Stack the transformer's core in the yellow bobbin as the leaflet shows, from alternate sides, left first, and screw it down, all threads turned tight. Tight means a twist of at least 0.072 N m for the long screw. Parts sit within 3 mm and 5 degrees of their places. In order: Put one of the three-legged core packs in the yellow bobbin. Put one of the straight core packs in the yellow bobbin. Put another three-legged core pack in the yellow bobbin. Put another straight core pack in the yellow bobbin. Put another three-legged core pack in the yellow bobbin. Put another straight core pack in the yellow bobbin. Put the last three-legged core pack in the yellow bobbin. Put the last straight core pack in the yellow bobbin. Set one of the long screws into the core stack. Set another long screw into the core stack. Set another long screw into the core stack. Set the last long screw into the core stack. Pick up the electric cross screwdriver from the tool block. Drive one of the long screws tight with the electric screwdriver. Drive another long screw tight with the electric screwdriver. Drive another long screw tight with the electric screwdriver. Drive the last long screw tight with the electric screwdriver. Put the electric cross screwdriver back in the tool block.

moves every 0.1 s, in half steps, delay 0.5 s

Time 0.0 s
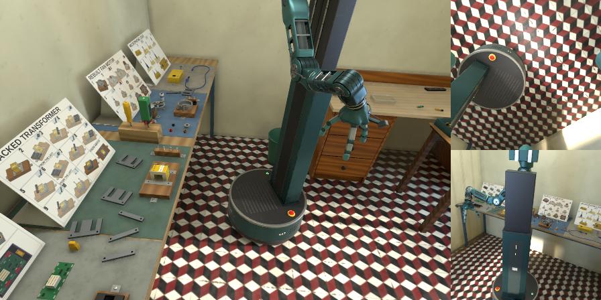C538 R610637442500600500404500473148t500416653i573542653m427542653e578594500

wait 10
B502500502
B506500508
B513500517
B520500526
B527501535
R496500499 B533501543
B538502549
R500500500 B543502556
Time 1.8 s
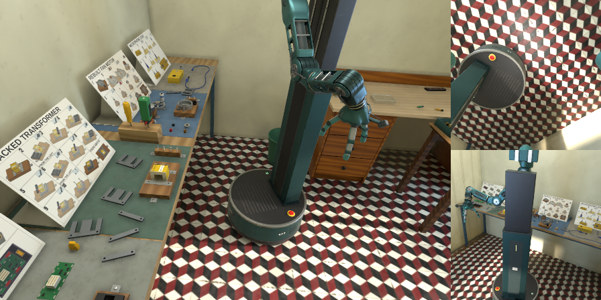C538 R610637442500600500404500472148t500416653i573542653m427542653e578594500

R502500499 B548503563
B553503568
B557504573
B560504576
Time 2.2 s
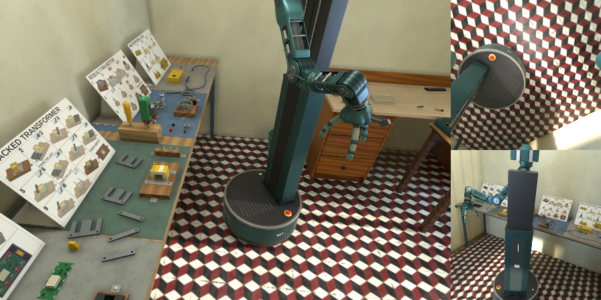C538 R611637442500600500408500462148t500416653i573542653m427542653e572594495

B563505580
B565505583
B567505585
R502502499 B567505584
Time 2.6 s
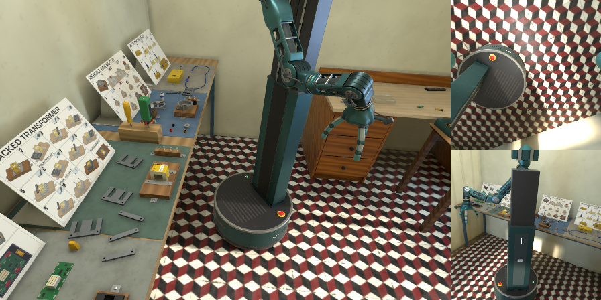C538 R614637442500600500415500447148t500416653i573542653m427542653e567594488

B567506586
B566506585
B565505582
B562505577
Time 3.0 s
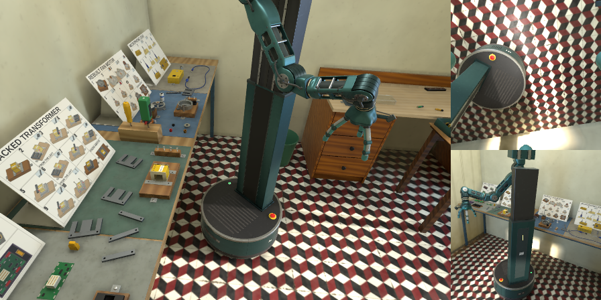C538 R616637442500600500430500429148t500416653i573542653m427542653e560594476

R502500499 B559505576
B556504571
B552504564
B548503560
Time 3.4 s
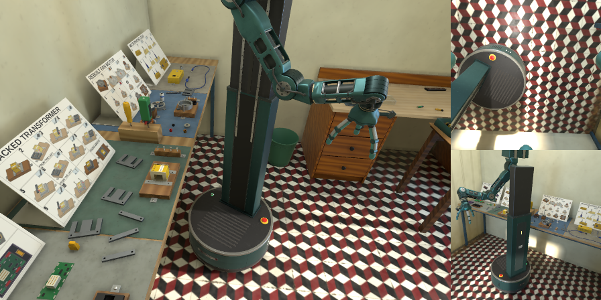C538 R618637443500600500450500414148t500416653i573542653m427542653e555594462

B542503554
B537503546
R501500502 B531502539
R501500502 B525502529
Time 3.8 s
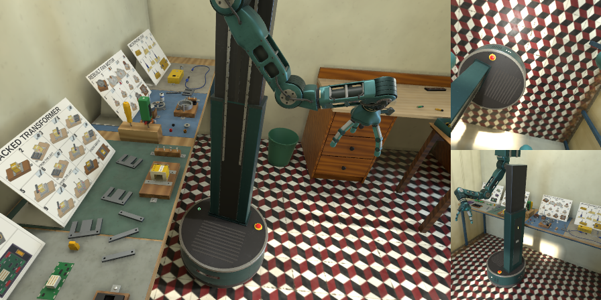C538 R620637444500600500470500405148t500416653i573542653m427542653e555594448

B518501522
B512501513
R500500500
B507501498
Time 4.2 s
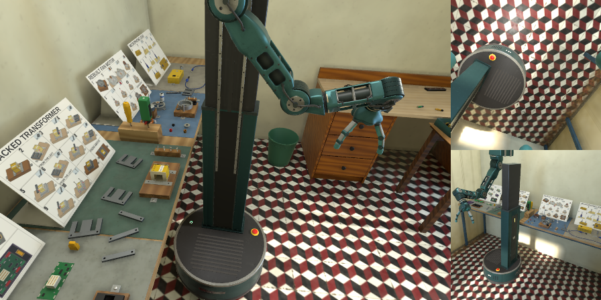C538 R622637445500600500486500401148t500416653i573542653m427542653e556594439

B517501490
B532500479
B545499465
R497500482 B555498456
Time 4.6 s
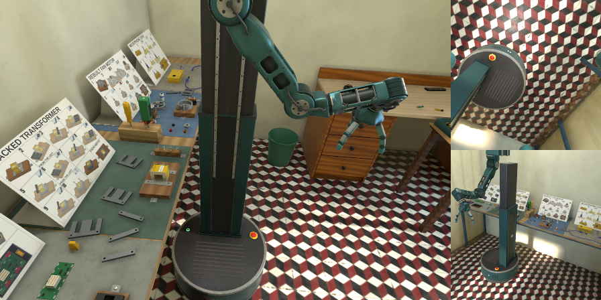C538 R622637444500600500493500400148t500416653i573542653m427542653e557594434

B561498452
B564497450
B563497451
B559497454
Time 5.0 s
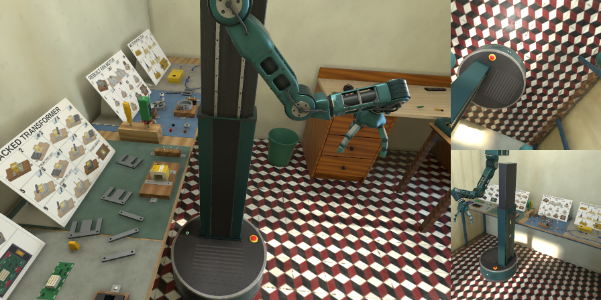C538 R622637437500600499492499400148t500416653i573542653m427542653e556593426

B551497461
B541498468
B528498479
B513499490
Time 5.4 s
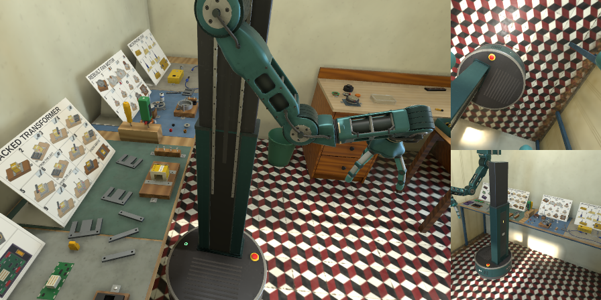C538 R615637397500600500480500402148t500416653i573542653m427542653e549594396

R504498513
hold
hold
hold
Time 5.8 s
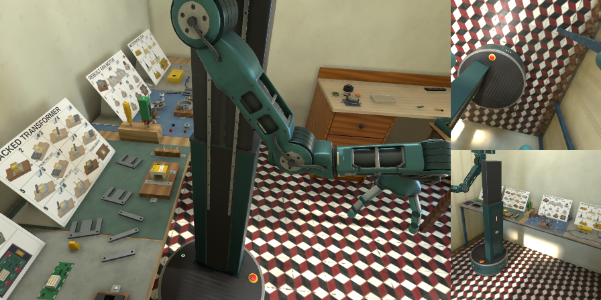C538 R605637363500600501469500405148t500416653i573542653m427542653e540594369

hold
hold
hold
R501500504
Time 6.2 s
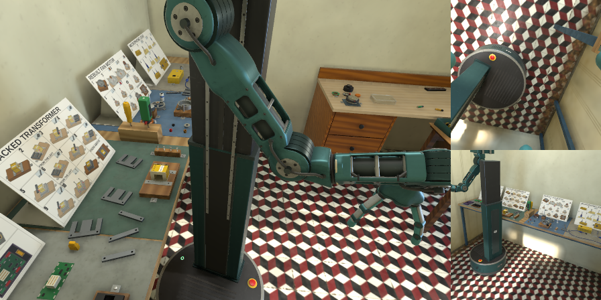C538 R604637359500600500467500405148t500416653i573542653m427542653e538594365

hold
hold
R489506468498500499500t500504500i496498500m504498500 B500500500
R477514434493502498500t500510500i492495500m508495500
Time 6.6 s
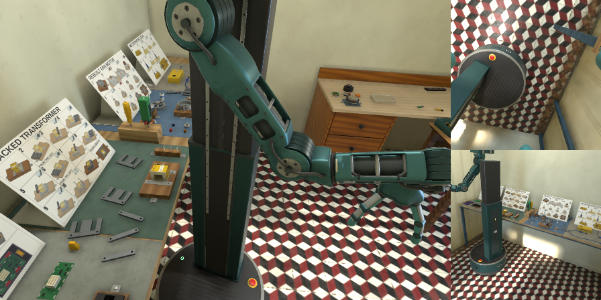C538 R604637359500600500468500405148t500416653i573542653m427542653e538594366

R465522406489502499500t500512500i490494500m510494500
R455526392487502499500t500510500i492495500m508495500
R445526385488502501500t500500501i496498501m504498501
R439526384488502501500t500510502i483490502m517490502
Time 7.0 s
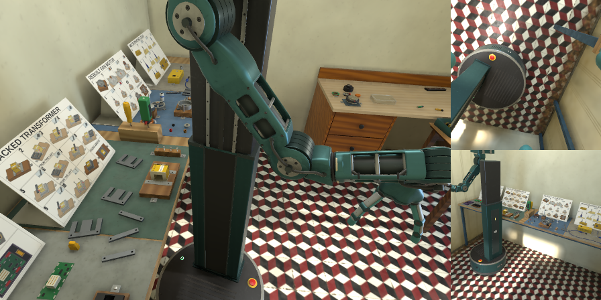C538 R604637359500600500468500405148t500416653i573542653m427542653e538594366

R433526386488500501500t500498499i499499499m501499499
R426526390488500501500t500501498
R419524394488502501500i507504498m493504498
R414524399488502501500
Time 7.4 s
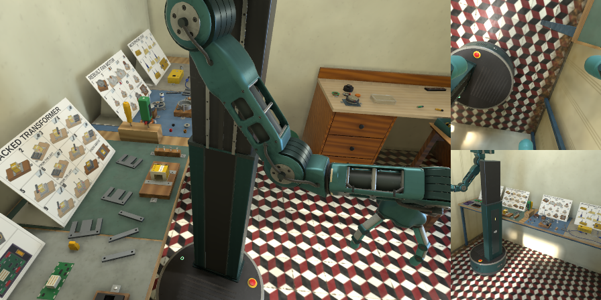C538 R596642338501600492466493406125t500429653i561536653m439535653e533595357

R409524405490502501500
R404524408490502503500
R399522414488500503500
R394520419488500503500
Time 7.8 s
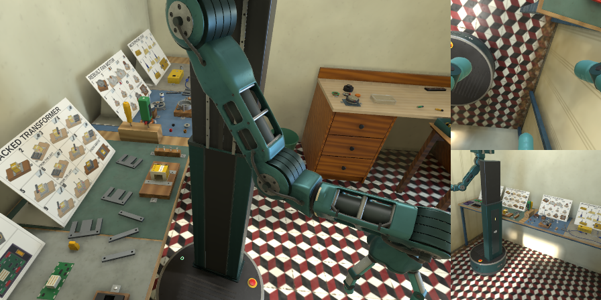C538 R582647314500599485466486407119t500430652i558533653m442533653e525596349

R390520427490500503500
R386520432490500503500
R381518440490500503500
R377518447493500504500
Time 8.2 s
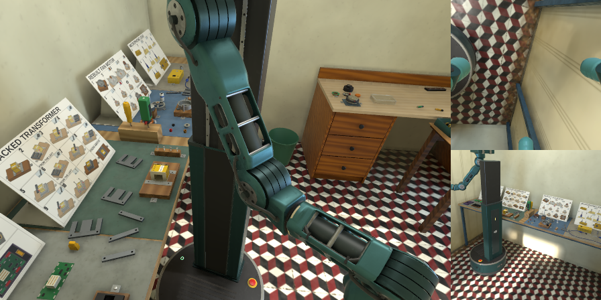C538 R565652297500598479465480409121t500430652i559534652m441534652e518596345

R375516454493500504500
R373516461493500504500
R369514470493500506500
R368514481493500506500
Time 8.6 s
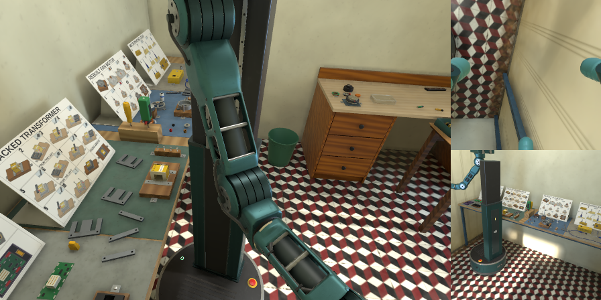C538 R542656280499596472466473410121t500430652i560534652m441534652e508598340

R366512490495498505500
R366512496495498505500
R366510504498498507500
R366510512498498507500
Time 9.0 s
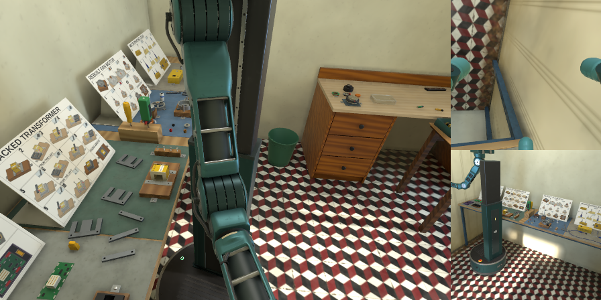C538 R516660270497594467467468411121t500430652i560534652m441534652e497599338

R367508523498498507500
R369506530
R372504540499498504500
R374502548500498506500
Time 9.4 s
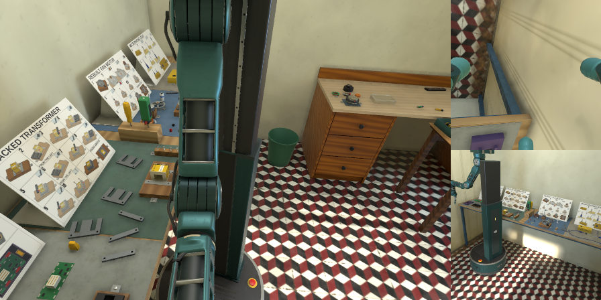C538 R488662267495593463469464412121t500430652i560534652m441534652e486600338

R379502557502498506500
R383502564502498506500
R385500572502498506500
R389498579504498505500
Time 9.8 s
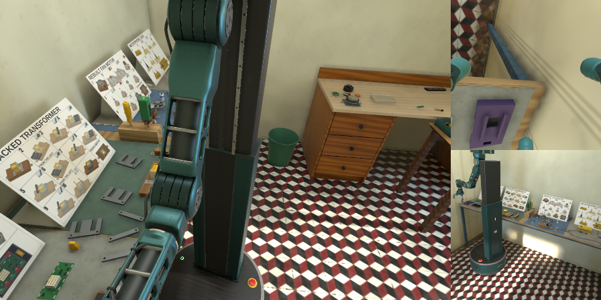C538 R460664271492592462472461412121t500430652i560534652m441534652e475601341

R398496587505498505500
R404494593505498505500
R410494600505498505500
R415492605505498505500
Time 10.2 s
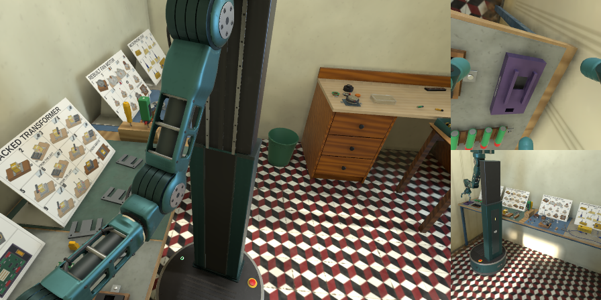C538 R434665282490592462475461412121t500430652i560534652m440534652e466602347

R425492610507500504500
R430490615509500504500
R440488619509500502500
R446486621509500502500
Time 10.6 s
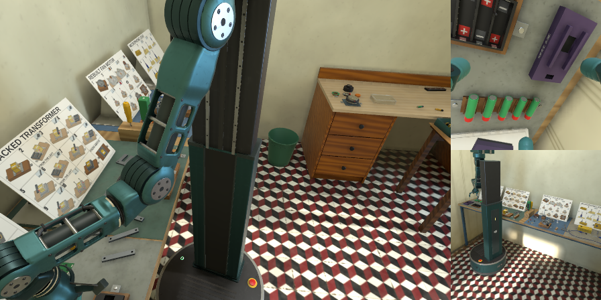C538 R412664300489593464478462410121t500430652i560534652m440534652e458603354

R458486626508500500500
R465486628510500499500
R474484630512502499500
R482484630512502499500
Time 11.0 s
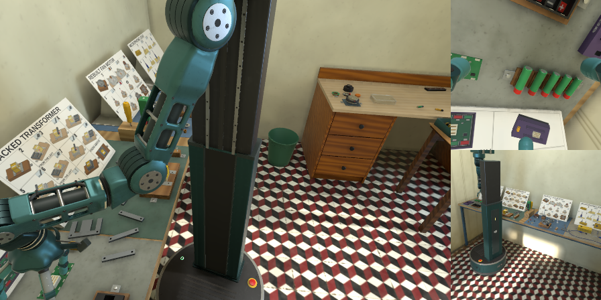C538 R394662326487594469480467408121t500430652i560534652m440534652e452604365

R491482633512502497500
R498482634512502497500
R508480633512502497500
R516478631513502496500
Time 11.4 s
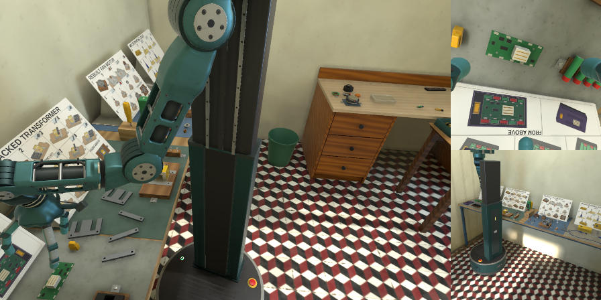C538 R386659350488596473480471406121t500430652i560534652m440534652e450605372

R523478628513504494500
R530478629513504494500
R539480626515504494500
R547484624514502492500
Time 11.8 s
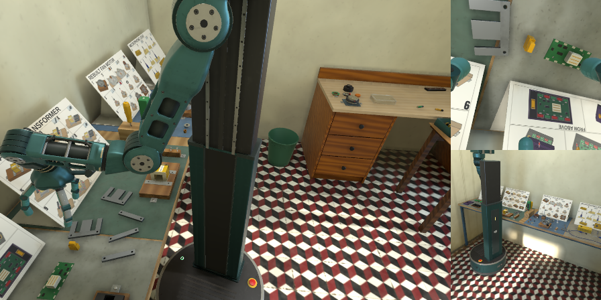C538 R383656378490598481478479405121t500430652i560534652m440534652e450606381

R554500618514504490500
R555520607514504490500
R540560570
R518594528
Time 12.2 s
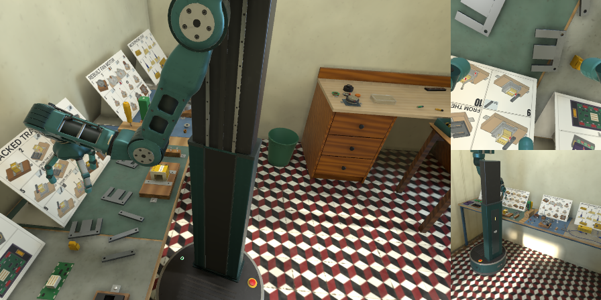C538 R389651409493599490475488404121t500430652i560534652m440534652e452607391

R505594503
R499572498
R499538496
R499514498
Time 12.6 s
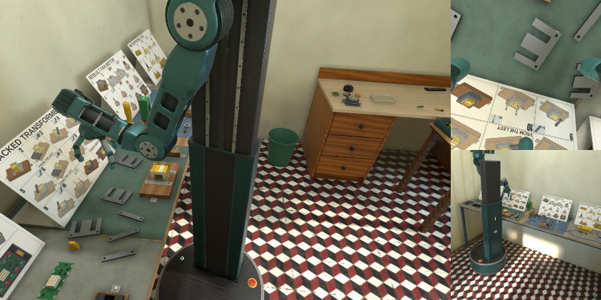C538 R398651430499600498473498404121t500430652i560534652m440534652e455608395

R500502500502500499500
R500500500
hold
hold
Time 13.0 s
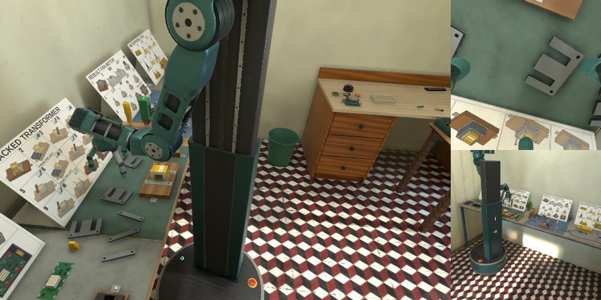C538 R401668434500600499473499404122t500430652i560534652m440534652e458609396

hold
R506526492
R512554484
R517576479
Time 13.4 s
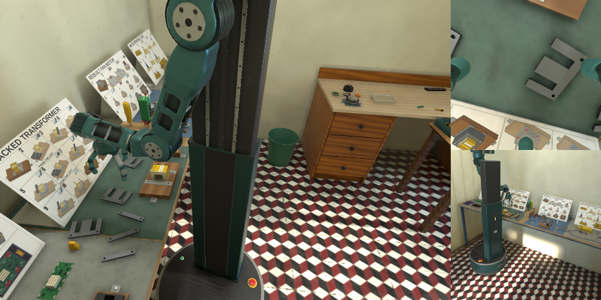C538 R401670434500600500473500404122t500430652i560534652m440534652e458609396

R515580479
R510568485
R504548493
R499524498
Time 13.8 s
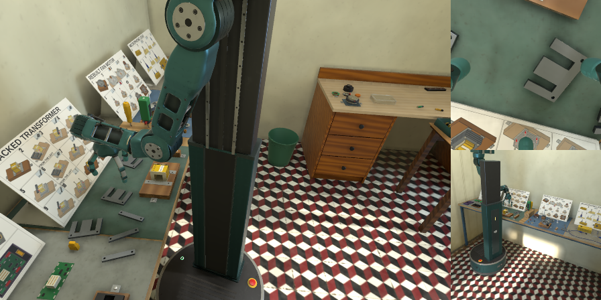C538 R402673433500600500473500404122t500430652i560534652m440534652e458609395

hold
R500500500
hold
Ri490494500m510494500
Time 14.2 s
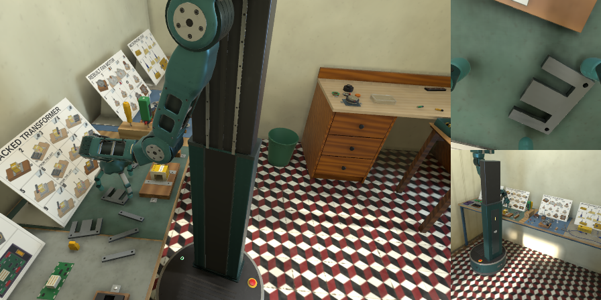C538 R404689430500600500473500404122t500430652i560534652m440534652e458609394

Ri485492501m515492501
Ri486492500m514492500
Ri490494500m511494500
Ri486492499m514492499
Ri483490498m517490498
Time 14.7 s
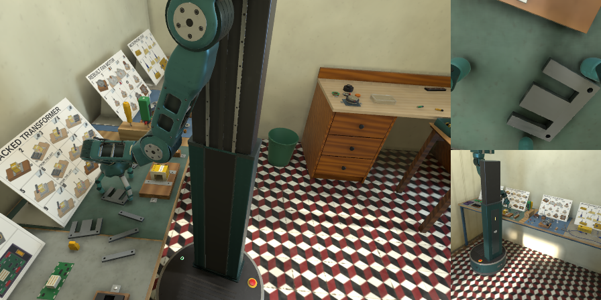C538 R404690430500600500473500404119t500430652i558533652m442533652e458609394

R502502499500500500500
hold
hold
hold
R502494499
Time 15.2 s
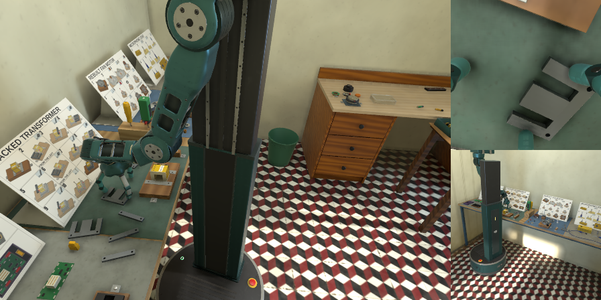C538 R404690430500600500473500404105t500430652i549528653m451528653e458609394

R504484501
R509464502
R519444503500496500500
R535422505500492500500
R552410506500488500500
R571418509500486500500
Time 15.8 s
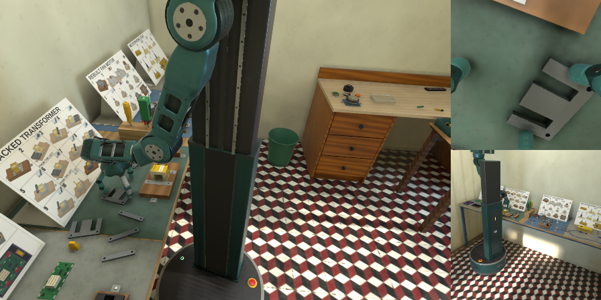C538 R404690429500600500473500404105t500430652i549528653m451528653e458609394

R586438509498484501500
R597466512498484501500
R599488512500486500500
R586498509500492500500
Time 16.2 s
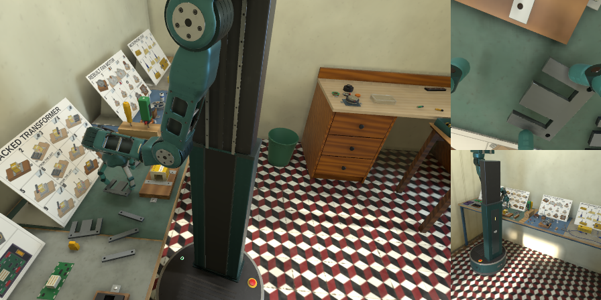C538 R409677430500600500477500403105t500430652i549528653m451528653e466611392

R562498508502496499500
R532498504
R509500502499498498500
R498500501
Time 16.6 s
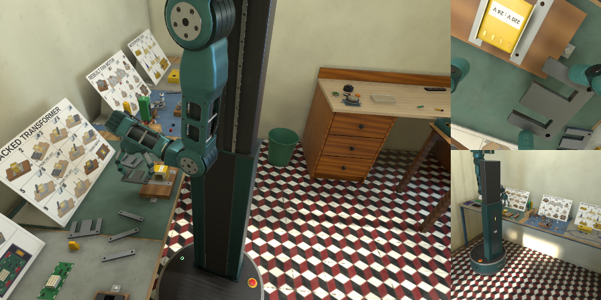C538 R428666433500600500488500401105t500430652i549528653m451528653e483614387

hold
R500502500
R502520506
R501540512
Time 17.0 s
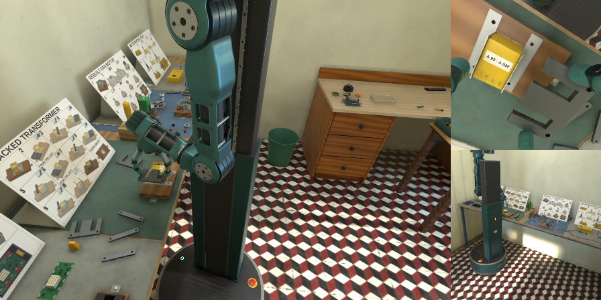C538 R439666434500600500491500400105t500430652i549528653m451528653e493614381

R500556515
R497560513
R498554507
R499540502
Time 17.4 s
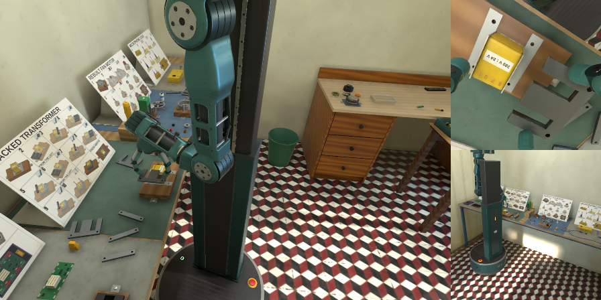C538 R439667434500600500492500400105t500430652i549528653m451528653e493614382

R500522500
hold
hold
hold
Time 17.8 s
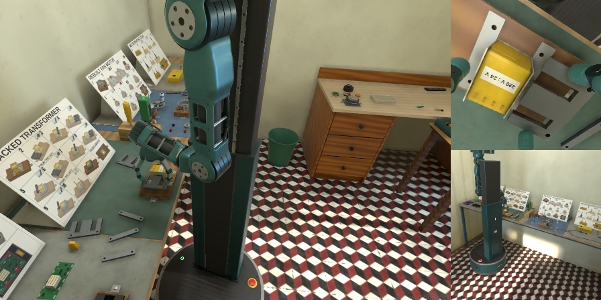C538 R439679437500600500491500400105t500430652i549528653m451528653e492614382

R501500502504500501500
R501500504506500500500
R504500505
R502500506
R500500508
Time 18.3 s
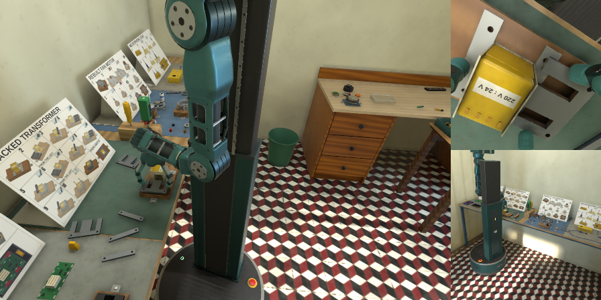C538 R439683437500600500491500400105t500430652i549528653m451528653e491614383

R501500510
R500498508500500500500
hold
hold
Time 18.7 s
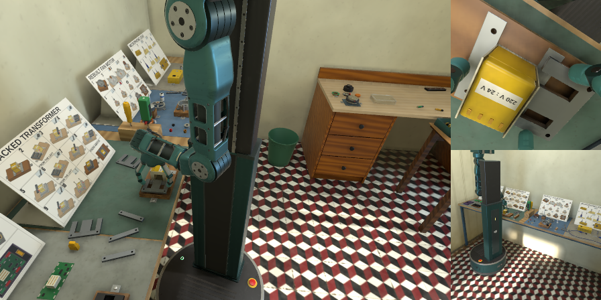C538 R439683438500600503491503400105t500430652i549528653m451528653e491614382

hold
R502498516
R503498532
R504498543502500499500
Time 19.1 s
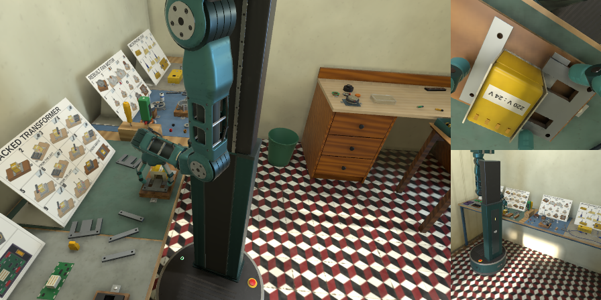C538 R439684439500600503491503400105t500430652i549528653m451528653e491614383

R504498543
R503500534
R503498526
R502498514
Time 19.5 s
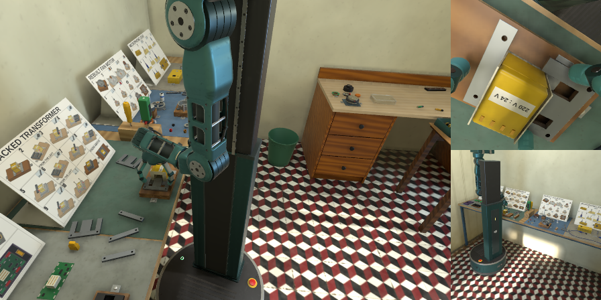C538 R439683442500600503492503400105t500430652i549528653m451528653e490614383

hold
hold
R501500502i497498500m503498500
Ri500500499m499500500
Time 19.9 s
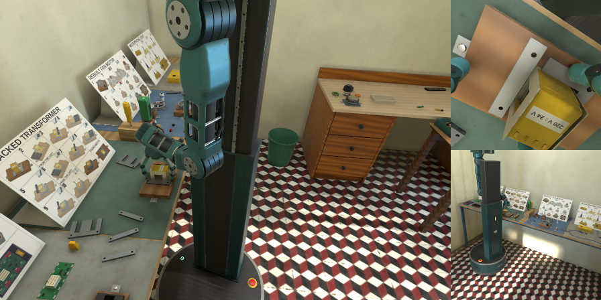C538 R440684450500600504492504400105t500430652i549528653m451528653e486614386

Rt500499500i501501500
R499496498t500498500i502501500m498501500
R498478492t500497500i503501501m497502500
R497458482500498500500t500496500i509505500m490506500
